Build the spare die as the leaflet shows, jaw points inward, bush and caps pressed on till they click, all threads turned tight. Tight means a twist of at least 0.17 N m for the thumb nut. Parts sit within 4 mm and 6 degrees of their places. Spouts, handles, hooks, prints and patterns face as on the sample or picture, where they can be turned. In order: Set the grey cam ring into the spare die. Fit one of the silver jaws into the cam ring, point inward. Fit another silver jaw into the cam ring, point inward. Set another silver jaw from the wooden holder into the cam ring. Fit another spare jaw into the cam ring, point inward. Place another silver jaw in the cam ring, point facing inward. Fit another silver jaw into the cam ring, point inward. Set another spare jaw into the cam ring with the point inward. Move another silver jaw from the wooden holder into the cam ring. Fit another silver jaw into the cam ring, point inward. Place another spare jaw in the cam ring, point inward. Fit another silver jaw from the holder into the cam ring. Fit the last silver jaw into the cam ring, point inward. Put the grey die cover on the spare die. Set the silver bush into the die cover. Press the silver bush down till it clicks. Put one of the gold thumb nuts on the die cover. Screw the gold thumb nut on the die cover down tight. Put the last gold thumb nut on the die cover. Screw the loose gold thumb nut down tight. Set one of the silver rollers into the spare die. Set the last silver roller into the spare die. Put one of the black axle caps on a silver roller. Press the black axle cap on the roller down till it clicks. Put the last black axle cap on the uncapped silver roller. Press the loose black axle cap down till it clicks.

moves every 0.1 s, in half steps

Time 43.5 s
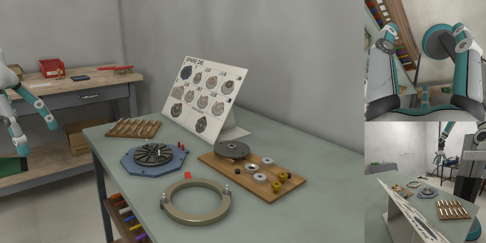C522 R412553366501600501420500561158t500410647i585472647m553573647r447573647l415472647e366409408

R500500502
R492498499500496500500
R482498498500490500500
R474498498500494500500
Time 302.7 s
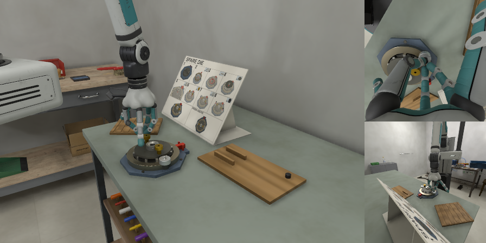C522 R463591456500600501591499542006t500490647i613463629m507508647r492510647l387463629e441435419

R500506498t500505500m496495502r503496500
R500512498t500505500m495495502r504496500
R502514498r505494502
R500520496t500506496i498500502m494495494r506495496l501500501
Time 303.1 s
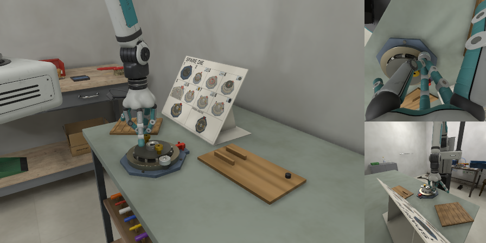C522 R463592456501600500591499542000t500493648i613463629m505504650r493507649l387463629e442436421

R500528496i497501503r505496494l502500502
R499532494i496501504l502501502
Ri496501503l502501502
hold
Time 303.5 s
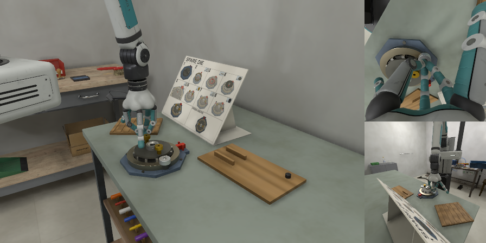C522 R463593456501600501591499542001t500494646i609464632m506506648r492508647l389464631e442437421

R500514496
R500502496i499501501l501500501
R500490496
R500482496
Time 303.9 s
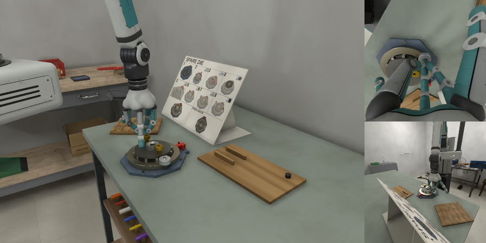C522 R463592456500600500591500542000t500494646i607465634m506506648r493507647l390464632e441436420

R500480496m494494496
R500482496t500505497i499500501m494494496r505496497
Rt500506496m493493495r506495496l501500501
Rt500507496i498500501m493492495
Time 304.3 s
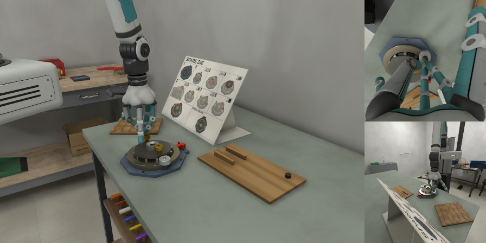C522 R463589456501600500591499542000t500495646i607465634m506505648r493506646l390464632e441434419

Ri498501501m492492494r507494495
Rt500508495i498501501m492491494r507493495l501501501
Rt500506496i494502504m493493495r506495496l504502503
Rt500502499m496497497r503499498l505502504
R500498496t500501499i496501503
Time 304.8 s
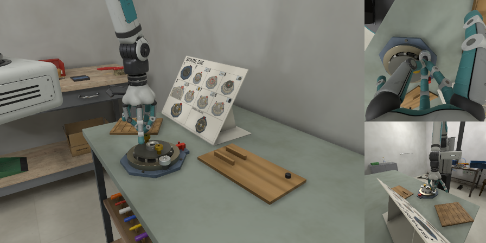C522 R463589456501600500591499542000t500494646i601467638m506505648r493506646l395466636e441434419

Rr503499499l504501502
Ri501500500m496497498l502500501
Rl502500501
Ri501500499l501500501
hold
R506490495t500501499i502499499m496498497r503499498l499500500
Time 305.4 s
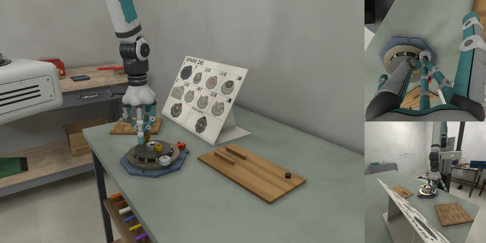C522 R463589456501600500591499542000t500494646i600468639m506505649r493506647l399467638e441434419

R519476488t500495500i506498496m500504498r500503499l495499496
R546472476t500489501i510497493m506512501r497508500l491497492
R582482461500498502500t500488501i509497492m507513501r496509500
R607494451t500491501m504508500l492497493
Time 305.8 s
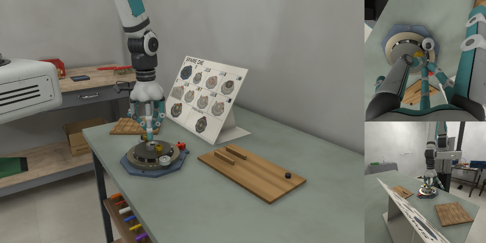C522 R473584451500600500591500542015t500485646i609465633m509513648r491512646l392465633e445431413

R613504447
R611506447500498498500i502499498
R611508447m500500499
R613506447
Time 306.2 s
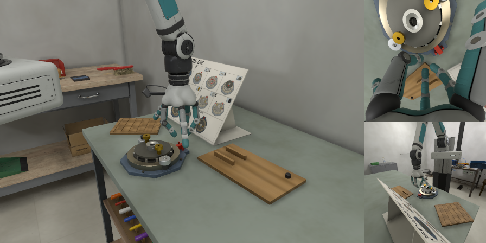C522 R497586440500600500590500544022t500481647i613463629m511516647r489515646l387463629e458435406

R611508447498498500500
R611508447
R611508447500498498500
R611506449500498498500
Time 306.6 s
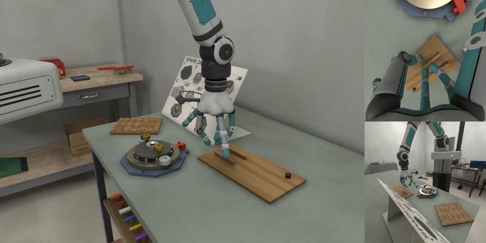C522 R522588428499600500589501545022t500480647i613463629m511516647r489515646l387463629e470443398

R611506449500498498500
R611508447
R611508447500498498500
R609510449
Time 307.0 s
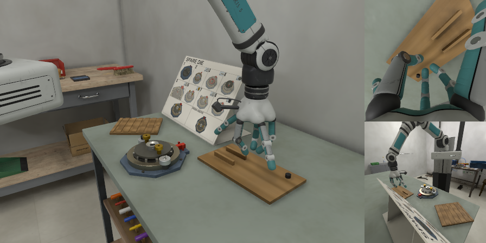C522 R546590417499600500589500546022t500480647i613463629m511516647r489515646l387463629e481453391

R607514451
R588522459
R556528473
R527524486
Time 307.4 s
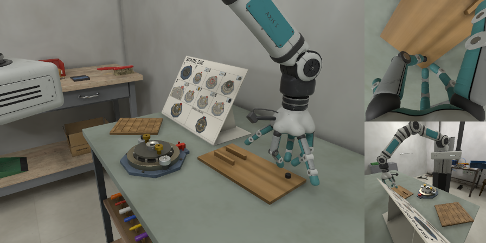C522 R565595408499600500589500546023t500480647i613463629m511516647r489515646l387463629e489468386

R508510497
hold
hold
hold
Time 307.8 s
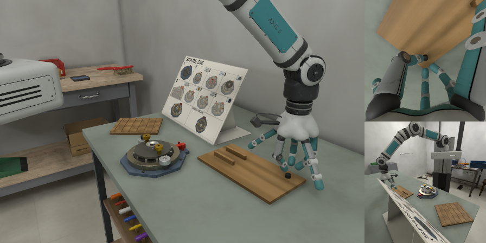C522 R567596407500600500589500546023t500480647i613463629m511516647r489515646l387463629e489471385

hold
hold
R496496502
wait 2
R496498500
hold
R496500500
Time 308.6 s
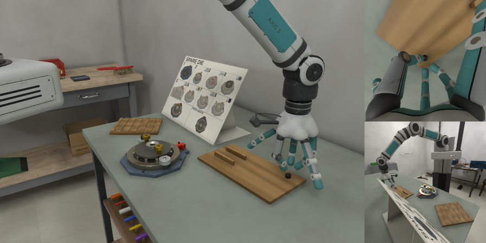C522 R566596408500600500589500546023t500480647i613463629m511516647r489515646l387463629e489470386

R496514500
R496530498
R498530498
R500518500500498500500
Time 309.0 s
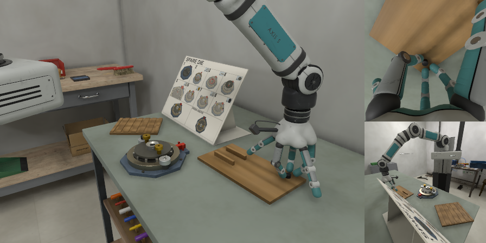C522 R567602408500600500589500546023t500480647i613463629m511516647r489515646l387463629e490474386

R498508500
hold
hold
Rt500504500m498497500r502498500
Rt500505500m497496500r503496500
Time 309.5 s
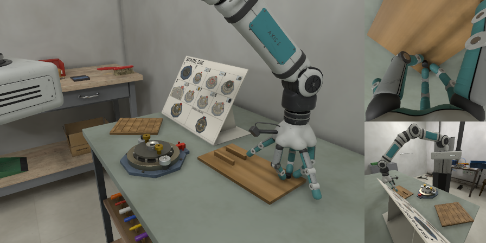C522 R566603408500600500588500547022t500481647i613463629m511515647r489515646l387463629e490475386

Rt500506500m497496500
Rt500506500m497495500r503496500
Rt500506500m497495500r503496500
Rt500502499m499498499r500499499
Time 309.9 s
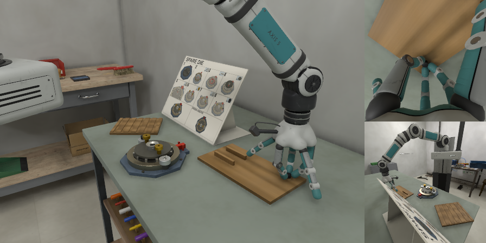C522 R566602408500600500588500547012t500486648i613463629m508512648r492512647l387463629e490475386

Rt500505496i498501502m497496497r502496497l502501502
Rt500509494i495502505m495493495r505493495l506502505
Rt500512493i494502505m494492494r506492494
Rt500511494i494502505r506492495l506502505
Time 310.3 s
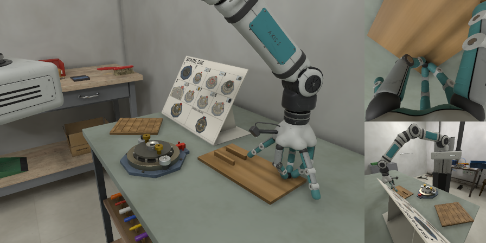C522 R566603408500600500588500547010t500487646i609465632m507511647r492511646l391464632e490475386

R496488500i494502505l506502505
R494474499i494502505l506502505
R484452501i494502504l506502504
R465434505i494502504l506502504
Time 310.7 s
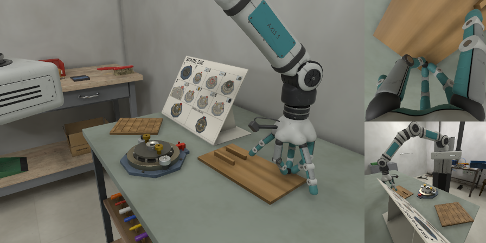C522 R565598408500600500588500547010t500487646i602467638m507511646r492511646l398466638e489470386

R443432509i494502504l506502504
R421450513i493502504l506502504
R408472514i493502504l507502504
R404488516500498500500l507502504
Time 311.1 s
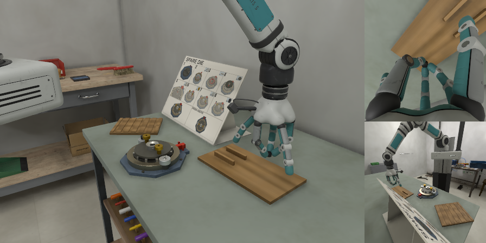C522 R550587411500600500588500547010t500487646i595469643m507511646r492511646l405469642e481452387

R402496516i496501502l505502503
R400498516500498502500i497501501l504502502
R400498516500498502500
R400498516i498501501
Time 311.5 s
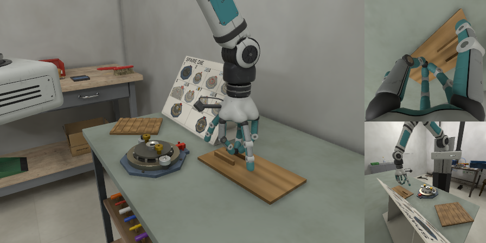C522 R529587415500600500587500549010t500487646i590471644m507511646r492511646l410471645e473442391

R402498516500498500500
R402498516
R402500516500498502500
R402500514500498502500
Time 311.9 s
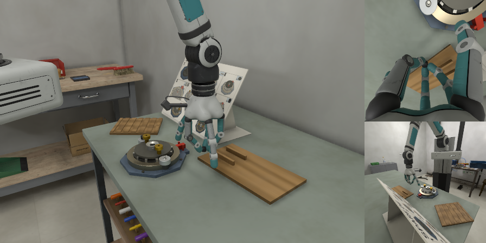C522 R508587419500600500587500550010t500487646i589471645m507511646r492511646l411471645e465435395

R402500514
R402502516
R415510513
R437516509500498500500
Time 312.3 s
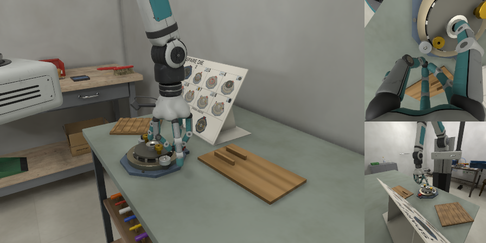C522 R487588422501600500587500550010t500487646i589471645m507511646r492511646l411471645e457431400

R461516505
hold
R498502498
hold
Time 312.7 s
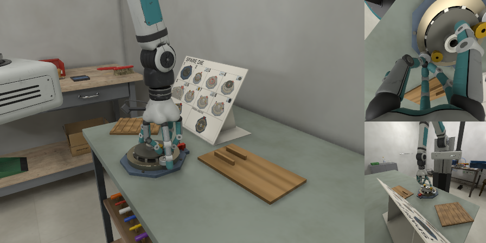C522 R482590423501600500586500551010t500487646i589471645m507511646r492511646l411471645e456431402

R500498498
hold
R500498498
hold
R502498496
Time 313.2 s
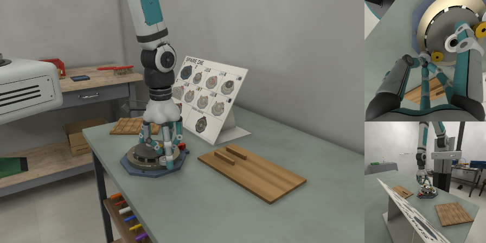C522 R483590423500600500586500551010t500487646i589471645m507511646r492511646l411471645e456431402

hold
hold
hold
R498506500498500502500
R498514500496500504500
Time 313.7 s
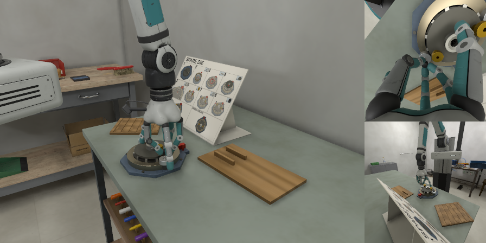C522 R483591423499600499586501551010t500487646i589471645m507511646r492511646l411471645e457432402

R498518498
R498516498
R498508498
R498502498
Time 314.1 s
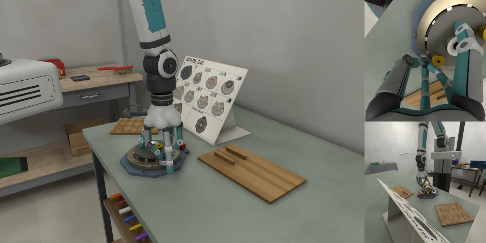C522 R483594423499600498586502551010t500487646i589471645m507511646r492511646l411471645e459435404

hold
hold
Rt500508496m496495497r505494496
Rt500503499m499498499r502498499
Rt500499500m500501500r500501500
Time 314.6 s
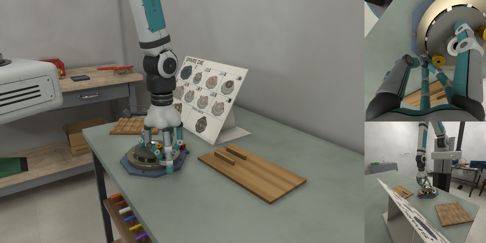C522 R483594423499600498586502551011t500487647i589471645m507511646r492511646l411471645e459435404

Rm500501500
Rm500501500r499501500
Rt500499500m501501500
Rt500497500m502502500r498502500
Rt500496499m502503499
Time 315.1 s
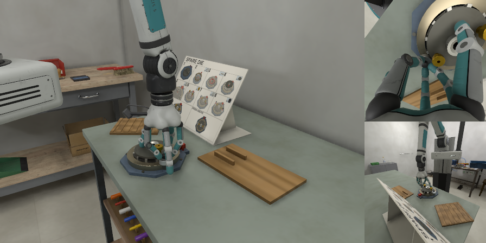C522 R483594423499600498586502551015t500485647i589471645m508512647r491513647l411471645e459435404

Ri503499499m502502500l497499499
Rt500499500i513496493l488496493
R500496498i516495490l482494489
R500486498i516495489l483494488
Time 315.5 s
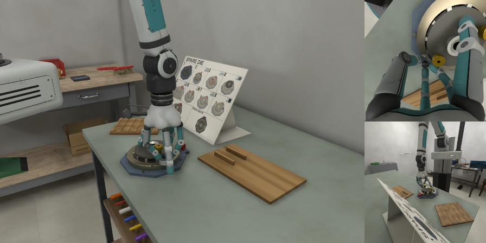C522 R483594423499600498586502551020t500482647i599468640m510514646r489514647l401468640e459435404

R500476498i512496490l488496491
R500480498i508497493l493498494
Ri505498495l495498496
hold
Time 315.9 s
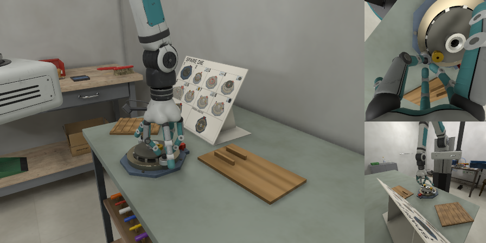C522 R483591423499600498586502551020t500482647i611464631m510514646r489514647l389464631e457432403

hold
R498498498l499500499
R498498498t500502500m499499500r501499500
Rt500505500i501500500m497496500r503496500
R500498498502498500500t500505500
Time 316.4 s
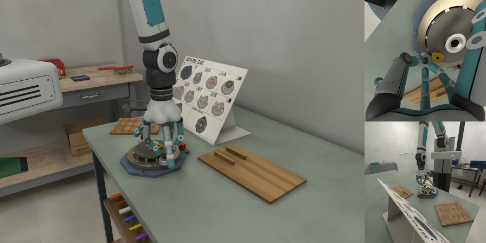C522 R483591423499600498586502551017t500484647i613463629m510514647r490514647l389464631e457432403

R500498498502496498500t500505500m497496500r503496500
R500498498502496498500t500505500m497496500r503495500
R498498498502496498500t500505500m497496500r503496500
R498500496t500505500m497495500r504495500
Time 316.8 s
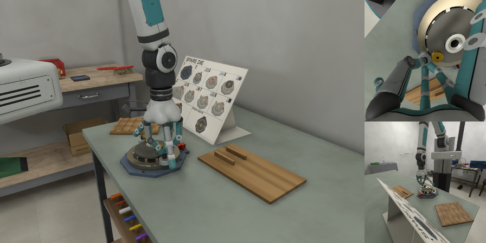C522 R483591423500600499585501553006t500490647i613463629m507509647r493509647l389464631e457432402

R500506496502498500500t500505499m496494501r505494501
R500512498m495494501
R500516498t500509495i499500501m493493494r507492494l500500499
R498520498t500507497i497501502m494495494r506495494l501500501
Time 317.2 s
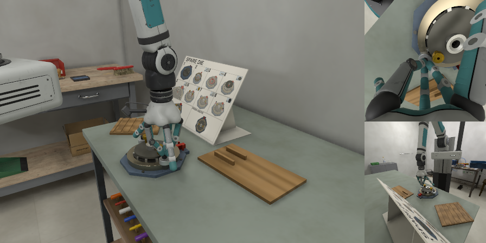C522 R483592423500600500584500554000t500493647i613463629m506505650r494505650l389464631e458433403

R498526498t500507496i497501503
R500530500
Ri497501503
Ri498500501
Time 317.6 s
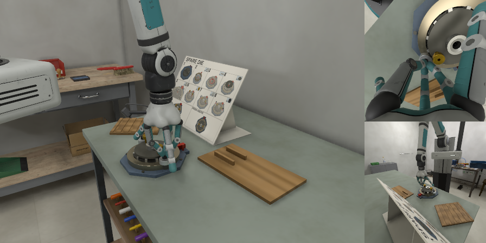C522 R483592423500600500584500554000t500494646i610464632m507506648r493506648l390464632e458433403

R500514498
R498502498
R498492498
R498482498l501500501
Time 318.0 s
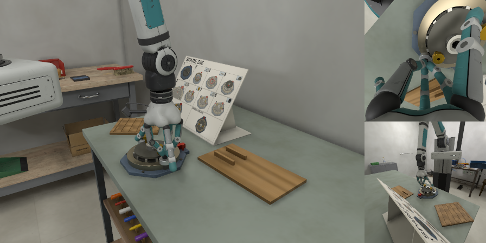C522 R483592423500600500584500554000t500495646i605465636m506506648r494506648l390464632e457433402

R498480498
R498484498t500506497r506494495
R500490498i504499497m493494495r507494495
Rt500507496m493493494r507493494l501501501
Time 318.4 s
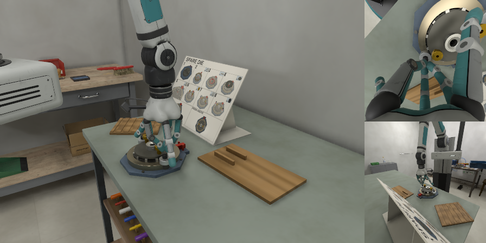C522 R483589423500600500584500554000t500495646i605466636m506506648r494506648l391464632e456430401

Rt500508495r508492494
Rt500509495i501500499m492492494l501501501
Rt500509494m492491493r508491493l501500501
Rt500503498i494502504m495496497r505495496l506502505
R498500498t500501499i495502504m496498497r504497497l505501504
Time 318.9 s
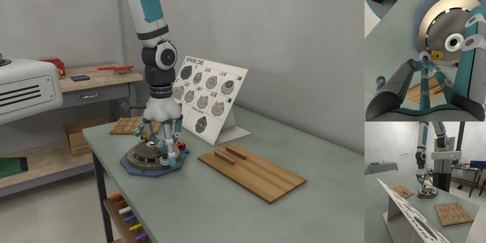C522 R483589423500600500584500554000t500496646i606465635m506506647r494506648l393465634e456430401

Ri495502504l502501502
Ri496501502m496498498l499500499
Ri499500500m496497498
Rl498499498
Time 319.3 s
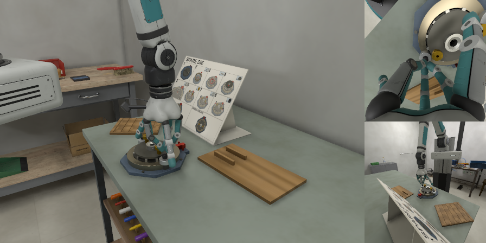C522 R483589423500600500584500554000t500495646i600467639m507507647r494506648l397467637e456430401

Ri501500499
R498486496t500500499i501500499m497499498r503499498
R497462494t500489501i505498496m503507500r497507500l496499497
R487436487t500479501i508497494m510516501r490516501l490497491
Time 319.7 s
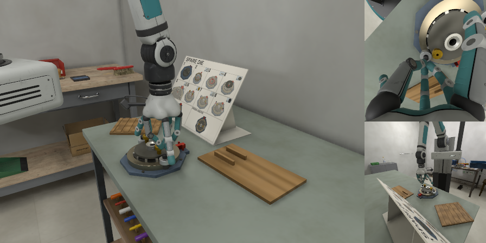C522 R482585422500600500584500554002t500493646i602467637m507507647r493507647l397467638e454428399

R472414476t500477501i508497494m511518500r489518500l491497492
R466414469t500483500i506498495
R468432471t500492500i505499496m505507499r495507499l495498495
R480458480l497499498
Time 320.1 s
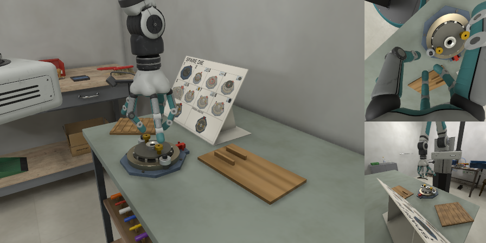C522 R476568417500600500584500554043t500470647i610464631m517524647r483523647l391465633e440415388

hold
R498498498l496499496
Rl497499497
hold
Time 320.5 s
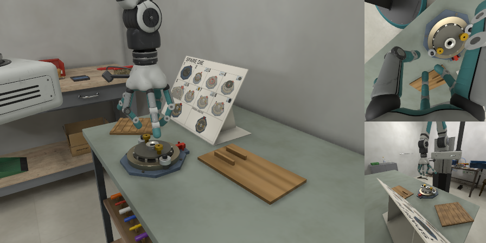C522 R475566416500600500584500554045t500469647i613464629m518524647r482524647l388464630e438414387

hold
hold
hold
hold
